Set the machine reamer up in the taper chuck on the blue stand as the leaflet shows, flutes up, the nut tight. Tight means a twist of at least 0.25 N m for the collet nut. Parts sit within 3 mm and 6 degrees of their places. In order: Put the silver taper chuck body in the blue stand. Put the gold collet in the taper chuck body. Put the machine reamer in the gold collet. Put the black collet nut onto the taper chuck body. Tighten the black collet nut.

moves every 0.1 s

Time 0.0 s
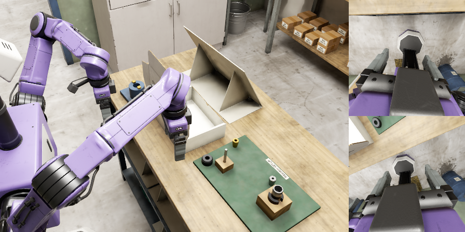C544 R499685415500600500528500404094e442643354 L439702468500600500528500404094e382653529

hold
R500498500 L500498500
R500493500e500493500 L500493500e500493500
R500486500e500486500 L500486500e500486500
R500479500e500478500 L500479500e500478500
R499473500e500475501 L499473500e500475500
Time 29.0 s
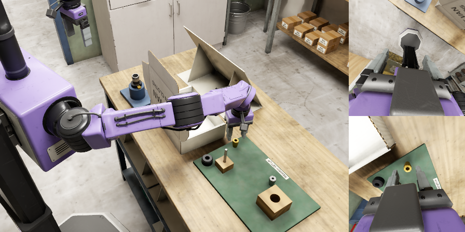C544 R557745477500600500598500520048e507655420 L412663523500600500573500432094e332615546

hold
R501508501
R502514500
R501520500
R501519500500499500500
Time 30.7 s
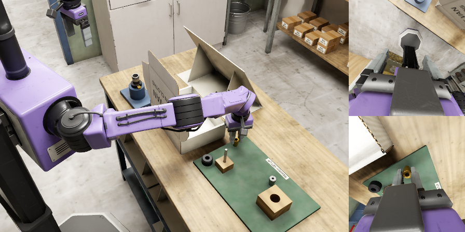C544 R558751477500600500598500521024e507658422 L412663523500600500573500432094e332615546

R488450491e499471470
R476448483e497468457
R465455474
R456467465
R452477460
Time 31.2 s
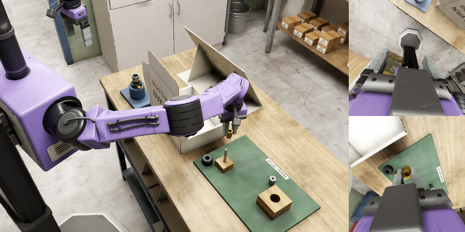C544 R549732471501600500598499521024e505645403 L412663523500600500573500432094e332615547

R454489453e485505432
R458499448e483524431
R463508445e478545429
R466513447
R465516453e465586444
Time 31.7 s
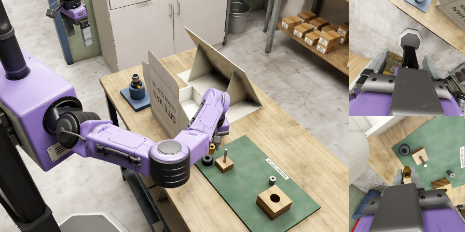C544 R529730447501600501598499521024e496658371 L412663523500600500573500432094e332615547

R462516460e459583457
R459515465e456564467
R456513472e457546473
R453511482
R451509493
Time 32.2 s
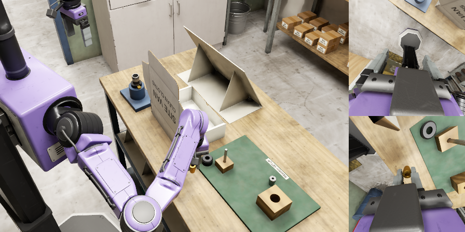C544 R511736433501600501598499521024e478687356 L412663523500600500573500432094e332615547

R451504511
R453499529e522481510
R459494541
R465492546
R470490546
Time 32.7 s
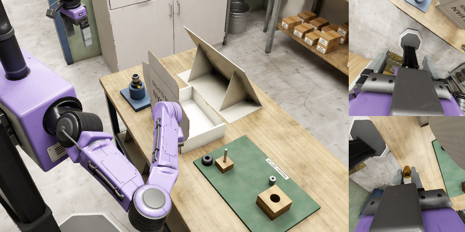C544 R492736445501600499598500521024e488675362 L412663523500600500573500432094e332615546

R472490547e545406566
R471489549e532419575
R468489554
R466488557
R466488559
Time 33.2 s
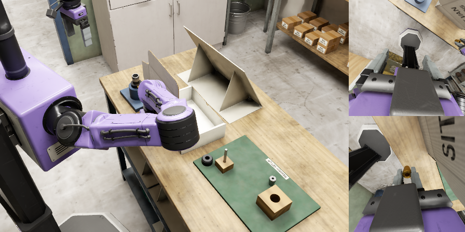C544 R480731467501600499598499521024e502640395 L412663523500600500573500432094e332614546

R467488560e496474575
R467487560e491482570
R468487560e487488566
R468487560e483490562
R467487560e479494559
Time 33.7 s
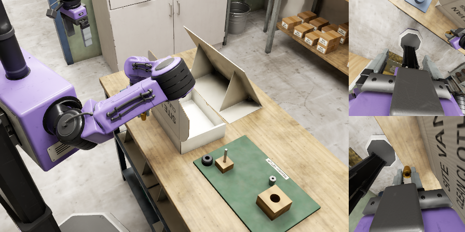C544 R466726493500600499598500521024e498631427 L412663523500600500573500432094e332614546

R467487560e476497556
R467487560e474500553
R468487560e472503550
R468487559e470506548
R468487559e467508546
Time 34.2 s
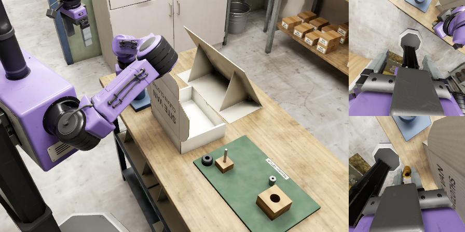C544 R453720519500600499598500521024e487631451 L412663523500600500573500432094e332615546

R469487560e464511544
R473488561e462516543
R482490561e463521539
R503494557e471526532
R521498549e481531524
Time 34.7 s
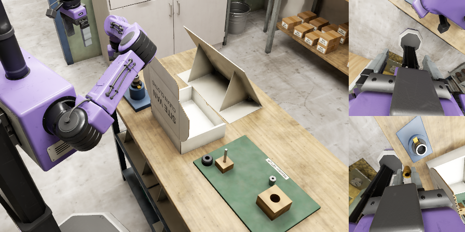C544 R444716545500600499598500521024e471639469 L412663523500600500573500432094e332615546

R529501534e492527513
R526503520
R517502509
hold
hold
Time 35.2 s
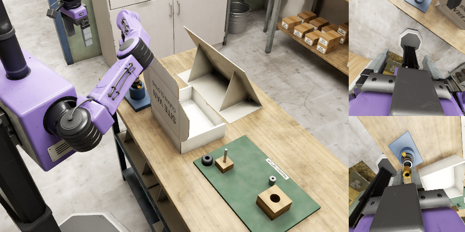C544 R453716554500600500598500521024e469647473 L412663523500600500573500432094e332615547

hold
hold
R501508500
R502516500
R501525500
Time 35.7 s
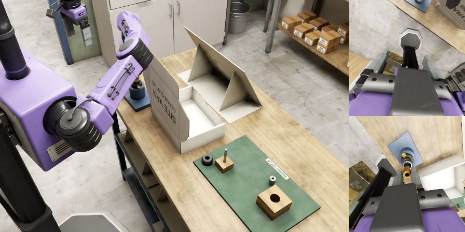C544 R454719554500600499598500521024e469648474 L412663523500600500573500432094e332615547

R500528500
R500524500
R500517499
R501507500
hold
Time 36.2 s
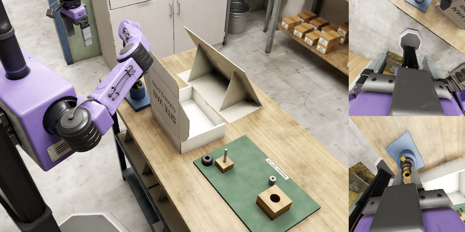C544 R454727555500600500598500521024e468652475 L412663523500600500573500432094e332615547

R500503499500500500500
hold
hold
R500503499500500500516
hold
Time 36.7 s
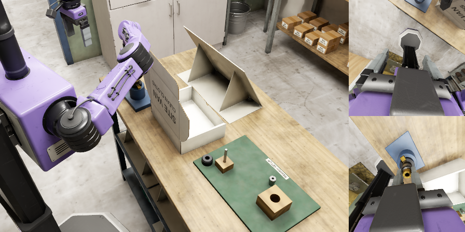C544 R454727554500600500598500521038e469652475 L412663523500600500573500432094e332615547

hold
hold
R500498500
R500490500
R498480499e502493498
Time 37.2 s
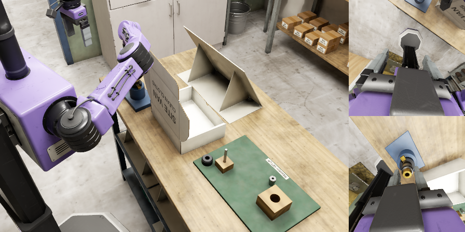C544 R454726554500600500598500521039e469651475 L412663523500600500573500432094e332615547

R489468495
R479463488
R470473475
R468489461e513471482
R484503448e525476474
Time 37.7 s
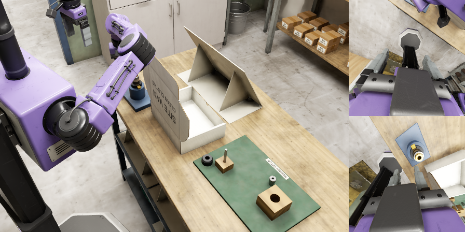C544 R443716545501600501598499521039e471641470 L412663523500600500573500432094e332615546

R504509441e534480466
R522511439e539483459
R529512439e538488457
R531512439e536492454
R531513439e534495452
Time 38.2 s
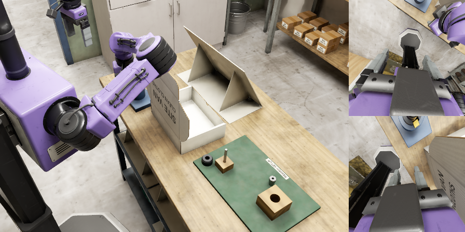C544 R453721519500600501598499521039e487633452 L412663523500600500573500432094e332615547

R530513440e531497450
R530513440e528500448
R532513440e525503444
R532512439e522506440
R532512439e518509438
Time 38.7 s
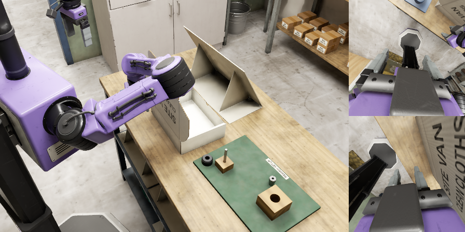C544 R466726493500600501598500521039e499633428 L412663523500600500573500432094e332615547

R531512439e515514433
R531512440e510518430
R531512440e504524427
R532511440e497532422
R532510440e489544416
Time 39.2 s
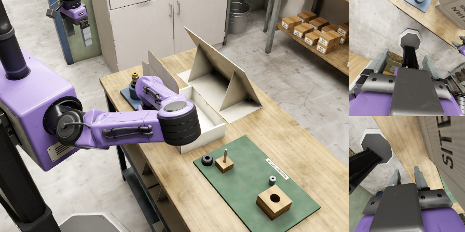C544 R479730469500600501598500521039e503642395 L412663523500600500573500432094e332615547

R532508441e478560414
R531507443
R531506444e449593427
R533506445e440588445
R539505447e444562463
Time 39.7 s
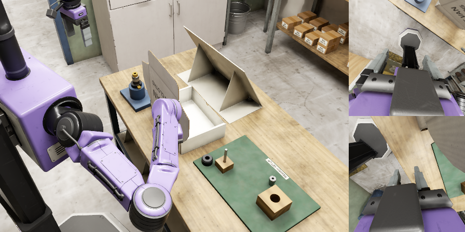C544 R494733442500600502598500521039e485677360 L412663523500600500573500432094e332615547

R544503455e459538478
R548499471e486513495
R550496488e509496506
R550493505498500500500e528480515
R549492516
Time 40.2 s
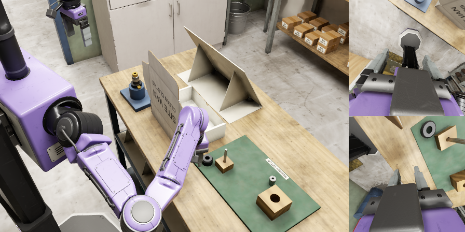C544 R513732433500600501598500521039e479684357 L412663523500600500573500432094e332615546

R549492524
R551492529
R553493532
R554495534
R545498531
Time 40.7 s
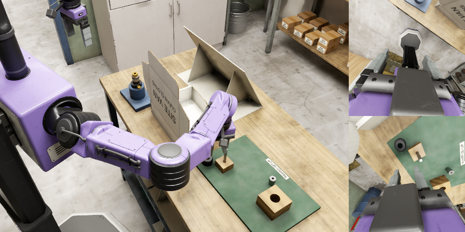C544 R535729445499600499598501521039e497656374 L412663523500600500573500432094e332615546

R533501525
R519501514
R509501506
hold
hold
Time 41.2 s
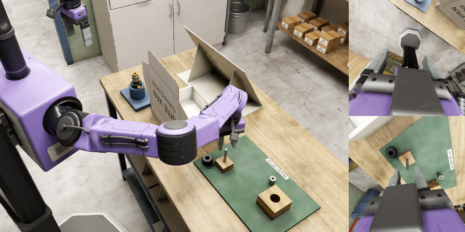C544 R544730452500600500598501521039e501648385 L412663523500600500573500432094e332615546

hold
R500506501
R501513501
R501521500
R501525500
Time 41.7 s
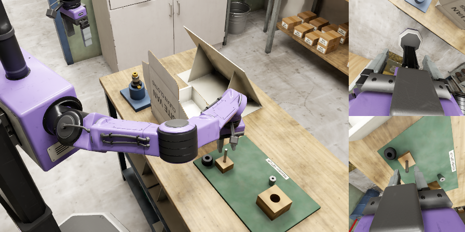C544 R544734452500600500598500521039e502648386 L412663523500600500573500432094e332615546

R500525500
R500521500e503508504
R500513500
hold
hold
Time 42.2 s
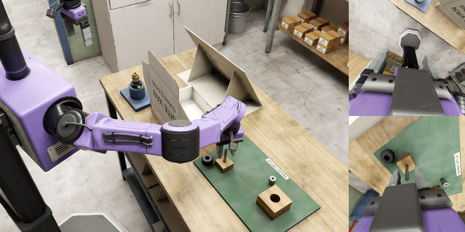C544 R544741452500600500598500521039e503651389 L412663523500600500573500432094e332615546

R499500500500500500461
hold
hold
hold
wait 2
R500491500
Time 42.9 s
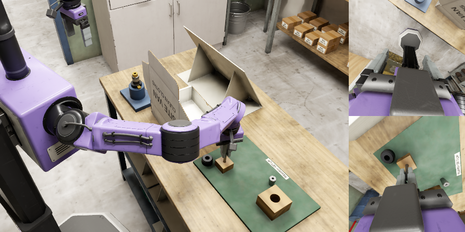C544 R544741452500600500598500521009e503651389 L412663523500600500573500432094e332615546

R499480499
R496464497
R490456492
R475468481500501500500
R460488470
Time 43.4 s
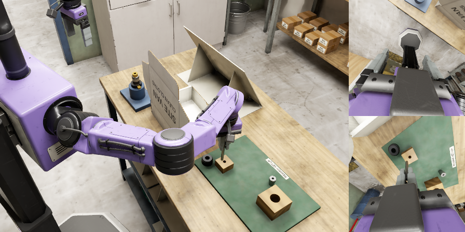C544 R539727448501600500598499520009e499650380 L412663523500600500573500432094e332615546

R450507465
R447515467499499501500e464586452
R450517472499499501500
R453514474
R454512478
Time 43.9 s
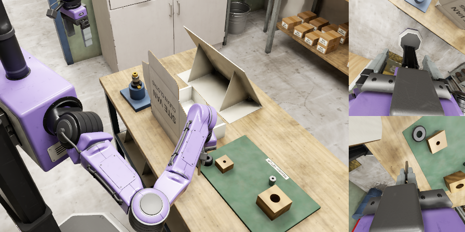C544 R518733435500600501598500521009e484682360 L412663523500600500573500432094e332615547

R452510483
R451508495e477515488
R451504510e495502496
R454499529
R458495543
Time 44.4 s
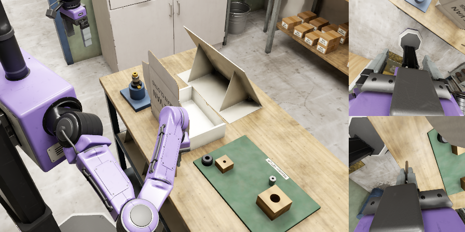C544 R497735438501600500598500521009e477687356 L412663523500600500573500432094e332615546

R464492547
R470492545
R473491544501501500500e542405561
R472489548e531411575
R468486554e519428582
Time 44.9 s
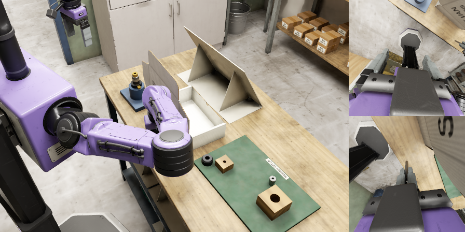C544 R485731457501600499598499520009e499650379 L412663523500600500573500432094e332615546

R467484558
R467483559
R468482558
R468481557e491478565
R468480557e488484560
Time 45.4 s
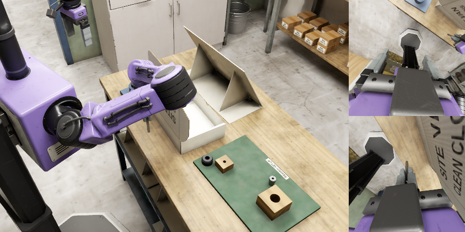C544 R471723484501600499598499520009e500630413 L412663523500600500573500432094e332615546

R468480557
R468480557
R469480557
R469479557e476496549
R469479557e475500547
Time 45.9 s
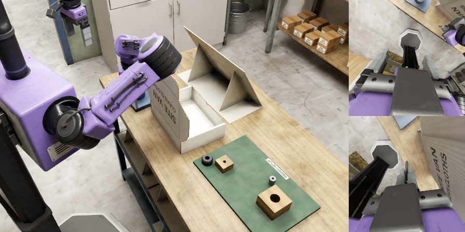C544 R458714509501600499598499520009e490625438 L412663523500600500573500432094e332615546

R469479557e473503546
R469479557e470504544
R469480557
R470480558
R475481559
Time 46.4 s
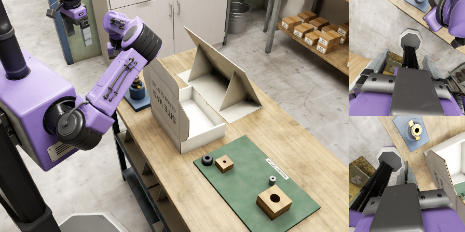C544 R445705534501600499598500520009e477627458 L412663523500600500573500432094e332615546

R488484558
R509490554e477530532
R524497544e488533524
R530501530
R524503517
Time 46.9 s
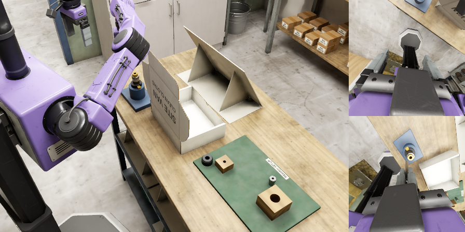C544 R451702553500600499598500520009e467638471 L412663523500600500573500432094e332615546

R513502508
R504501502501499500500
hold
hold
hold
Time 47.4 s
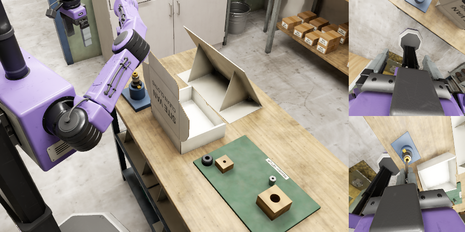C544 R453702554500600500598500521009e467639472 L412663523500600500573500432094e332615546

R501506501
R501512501
R501514501
R500513500
R500514500
